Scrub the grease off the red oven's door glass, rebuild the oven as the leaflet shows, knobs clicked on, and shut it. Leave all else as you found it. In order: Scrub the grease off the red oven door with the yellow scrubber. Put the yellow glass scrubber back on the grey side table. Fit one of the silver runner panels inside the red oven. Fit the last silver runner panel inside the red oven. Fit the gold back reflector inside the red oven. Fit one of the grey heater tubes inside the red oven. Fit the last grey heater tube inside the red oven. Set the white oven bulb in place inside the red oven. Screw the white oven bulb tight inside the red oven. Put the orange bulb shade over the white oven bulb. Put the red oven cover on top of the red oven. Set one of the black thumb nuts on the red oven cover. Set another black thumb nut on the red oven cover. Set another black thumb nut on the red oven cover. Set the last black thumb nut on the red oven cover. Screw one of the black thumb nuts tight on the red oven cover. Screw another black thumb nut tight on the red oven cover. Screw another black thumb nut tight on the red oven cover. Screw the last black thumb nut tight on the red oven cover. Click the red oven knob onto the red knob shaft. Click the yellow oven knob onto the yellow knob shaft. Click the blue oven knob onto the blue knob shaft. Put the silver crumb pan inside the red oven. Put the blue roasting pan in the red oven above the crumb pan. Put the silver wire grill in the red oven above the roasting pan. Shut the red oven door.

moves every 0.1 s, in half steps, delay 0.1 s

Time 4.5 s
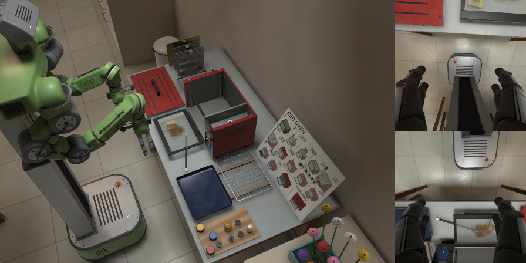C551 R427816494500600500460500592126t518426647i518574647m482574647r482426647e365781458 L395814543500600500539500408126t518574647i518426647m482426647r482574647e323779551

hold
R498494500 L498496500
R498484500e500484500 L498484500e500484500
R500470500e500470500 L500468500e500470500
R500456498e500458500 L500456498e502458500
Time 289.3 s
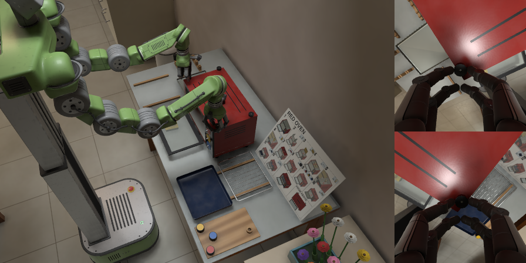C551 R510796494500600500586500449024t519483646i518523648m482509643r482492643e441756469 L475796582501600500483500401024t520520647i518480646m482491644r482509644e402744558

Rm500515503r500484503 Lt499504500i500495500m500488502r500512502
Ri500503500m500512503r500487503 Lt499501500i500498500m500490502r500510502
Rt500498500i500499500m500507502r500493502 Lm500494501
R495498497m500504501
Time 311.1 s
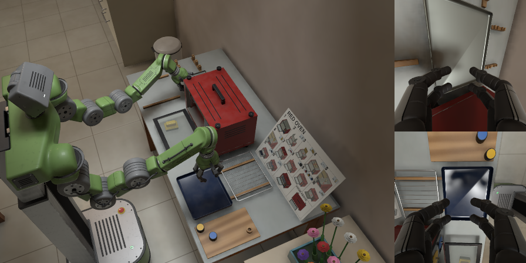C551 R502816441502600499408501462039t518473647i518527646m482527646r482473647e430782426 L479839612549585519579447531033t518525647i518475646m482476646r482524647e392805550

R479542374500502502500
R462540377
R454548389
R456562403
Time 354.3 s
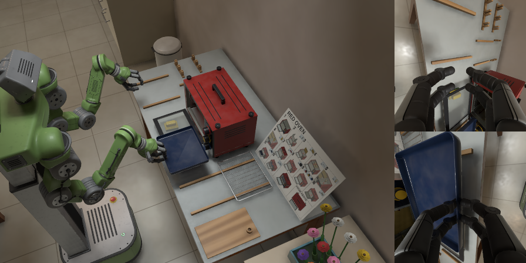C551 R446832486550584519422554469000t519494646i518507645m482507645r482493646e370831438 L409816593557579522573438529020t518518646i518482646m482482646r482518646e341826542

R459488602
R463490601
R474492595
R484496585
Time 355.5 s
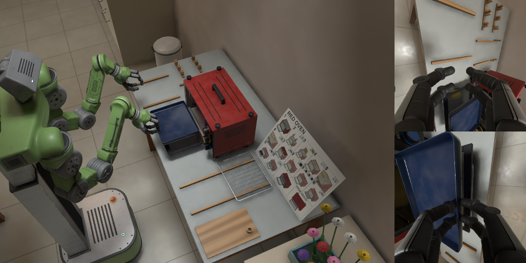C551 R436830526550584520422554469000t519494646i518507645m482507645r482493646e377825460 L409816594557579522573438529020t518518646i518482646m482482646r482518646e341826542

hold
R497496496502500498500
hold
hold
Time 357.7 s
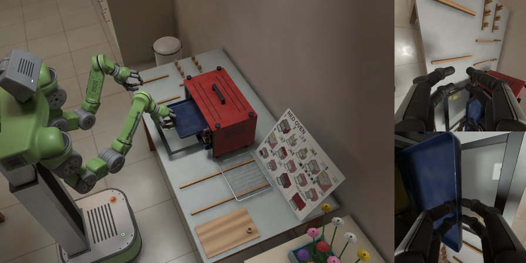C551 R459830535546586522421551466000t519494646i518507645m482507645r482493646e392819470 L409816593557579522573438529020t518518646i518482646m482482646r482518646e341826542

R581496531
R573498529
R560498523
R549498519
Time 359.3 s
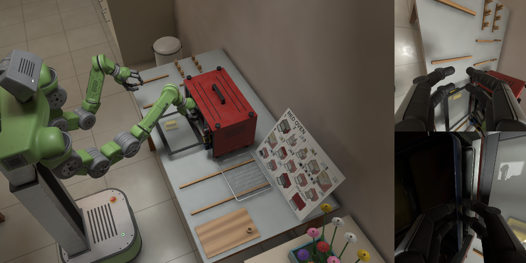C551 R489833547546586522421551467001t519492647i518509646m482508646r482492647e409805481 L409816593557579522573438529020t518518646i518482646m482482646r482518646e341826542

Rt500499499i500501500m500501500r500499499
R497498496500500500500t500499499i500502500m500502500r500499499
R495490497t500493499i500508500m500508500r500492499
R491476494t500491500i500510500m500509500r500490499
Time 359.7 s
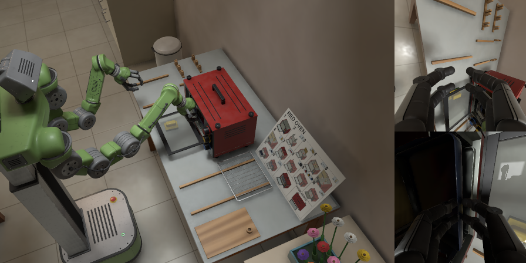C551 R489832547546586522421551467006t519489646i518511646m482511646r482489647e409805481 L409816593557579522573438529020t518518646i518482646m482482646r482518646e341826542

R473468487t500494501i500506501m500506501r500493500
R452468473
R447468449498500502500
R462470420495500507500
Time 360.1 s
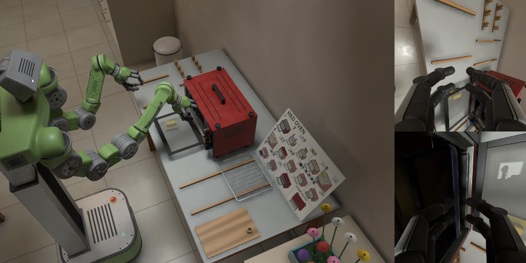C551 R482826543546586522421551467021t519482647i518519647m482518647r482481646e407807479 L409816593557579522573438529020t518518646i518482646m482482646r482518646e341826542

R480472396494502511500r500501500
R491474380492502514500
R499476372493502516500
R507480370493502516500
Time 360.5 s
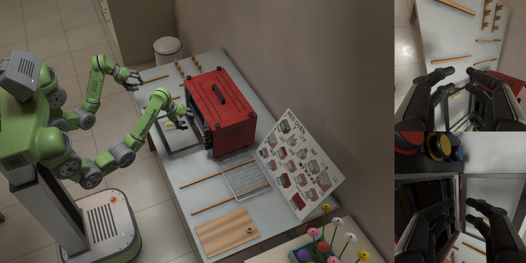C551 R477820521540590519417544466020t519482647i518518647m482518647r482482646e404809470 L409816593557579522573438529020t518518646i518482646m482482646r482518646e341826542

R522488371491502516500
R537496375491502514500
R552506380492502514500
R564514388492500514500
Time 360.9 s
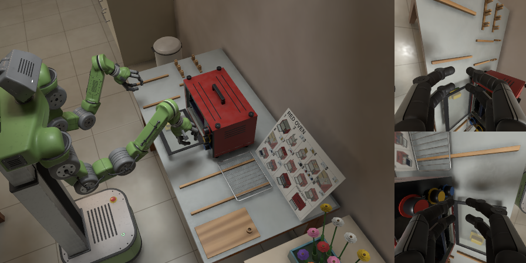C551 R482818494531594514413534465020t519482647i518518647m482518647r482482646e408806458 L409816593558579522573438529020t518518646i518482646m482482646r482518646e341826542

R571520394492500512500
R576524398494502509500
R580534409495502507500
R583548425495502507500
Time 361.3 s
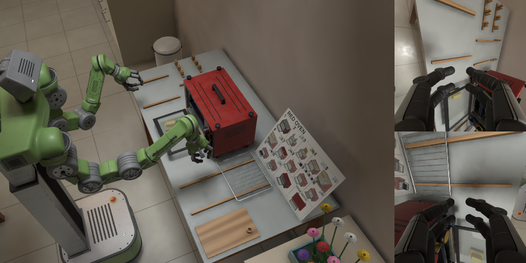C551 R498823472522597510410524464020t519482647i518518647m482518647r482482646e418801449 L409816593557579522573438529020t518518646i518482646m482482646r482518646e341826542

R587562442
R584570463498500500500
R571566478
R549546488
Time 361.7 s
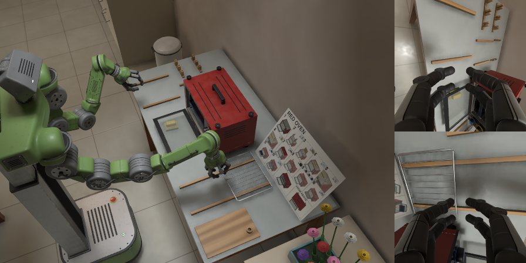C551 R516837461518598508409519464020t519482647i518518647m482518647r482482646e430798444 L409816593557579522573438529020t518518646i518482646m482482646r482518646e341826542

R528528497
R514514499
R506506501
hold
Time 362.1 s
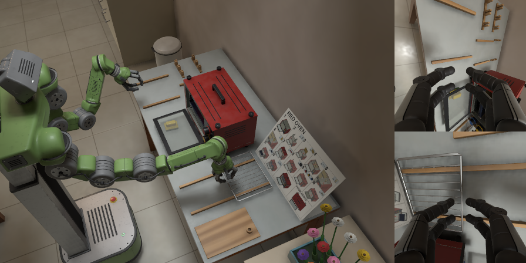C551 R522843459519598508409520464020t519482647i518518647m482518647r482482646e435797443 L409816593557579522573438529020t518518646i518482646m482482646r482518646e341826542

hold
R498498500
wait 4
R496498501
hold
hold
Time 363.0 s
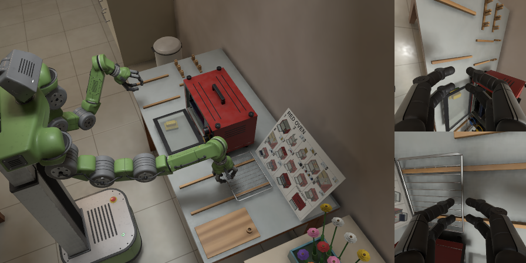C551 R522843460519598508409521464020t519482647i518518647m482518647r482482646e435797443 L409816593557579522573438529020t518518646i518482646m482482646r482518646e341826542

hold
R498518502
R501538506
R501550506
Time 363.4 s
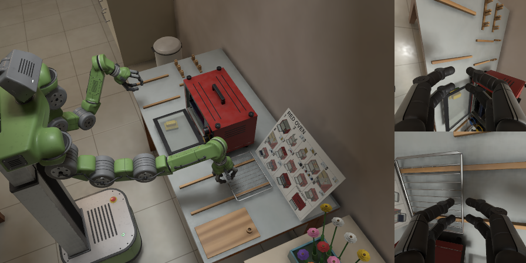C551 R522846460519598508409521464020t519482647i518518647m482518647r482482646e435798443 L409816593557579522573438529020t518518646i518482646m482482646r482518646e341826542

R501550504500502500500
R498542502
R498528500
R498520498
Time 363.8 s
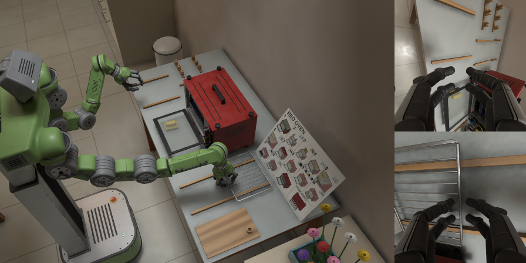C551 R523856461519598507409520465020t519482647i518518647m482518647r482482646e434800444 L409816593557579522573438529020t518518646i518482646m482482646r482518646e341826542

R498516498
R498510500
hold
L500500500
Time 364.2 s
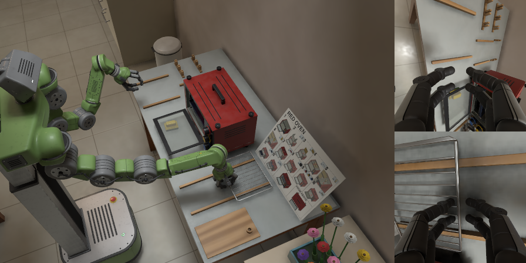C551 R523858461519598508409521465020t519482647i518518647m482518647r482482646e434802444 L409816593557579522573438529020t518518646i518482646m482482646r482518646e341826542

Rr500499501
Rt500503500i500497500m500497500r500502501 Lt500503500i500497500m500496500r500503500
Rt500506500i500495500m500495500r500504500 Lt500505500i500495500m500495500r500505500
R496504499i500495500m500495500r500506500
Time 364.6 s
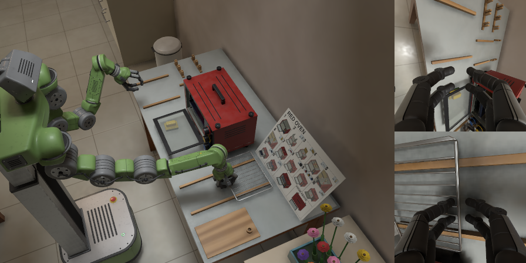C551 R523858461519598508409521465017t519483647i518517647m482516647r482483647e434801444 L409816593557579522573438529023t518520646i518481646m482481646r482519646e341826542

Rt500506500i500495500m500495500r500506500
Rt500506500i500495500m500495500r500506500
Rt500506499i500496500m500495500r500506499
Rt500506499i500495500m500495500r500506499
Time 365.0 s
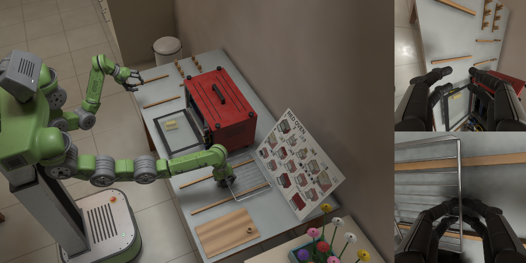C551 R522859461519598508409521465004t519491647i518511646m482510647r482489647e434802444 L409816593557579522573438529030t518523646i518477646m482477646r482523646e341826542

Ri500501500m500501500r500506499
Rt499502499i500498499m500498499r500502499
Rt499505498i500493497m500492497r500506498
Rt500507496i500487494m500487494r500510495
Ri500488495
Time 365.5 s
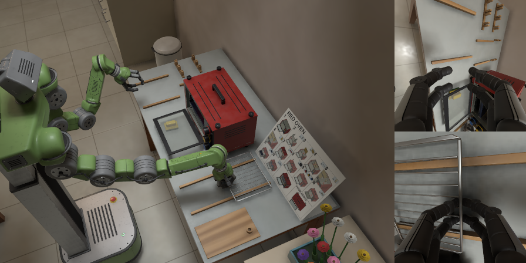C551 R522859461519598508409521465000t519493647i518509646m482509646r482493646e434802444 L409816593557579522573438529030t518523646i518477646m482477646r482523646e341826542

Rt500507497m500490496r500509495
Rr500506497
hold
hold
R498494500r500507497
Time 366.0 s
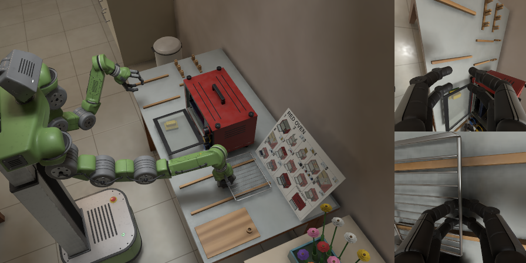C551 R522859461519598507409521465000t519495646i518506645m482503645r482497644e434802444 L409816593557579522573438529030t518523646i518477646m482477646r482523646e341826542

R498478498
R495460497
R484446493501500496500
R469440488503500493500i500491496
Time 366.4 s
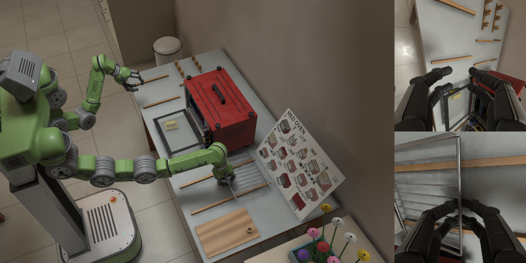C551 R522854461520598508409521465000t519495646i518506645m482504645r482496645e434801443 L409816593557579522573438529030t518523646i518477646m482477646r482523646e341826542

R451426481504498491500m500491496
R442412477506498489500r500509496
R449408479506500489500
R464406485504500489500
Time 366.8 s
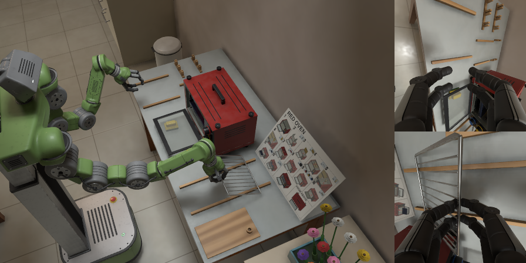C551 R512837457528595511411530465000t519495646i518506645m482505646r482494646e426807441 L409816593557579522573438529030t518523646i518477646m482477646r482523646e341826542

R482410491502500491500
R493416497503500493500
R500432500503500495500
R502448502503500495500
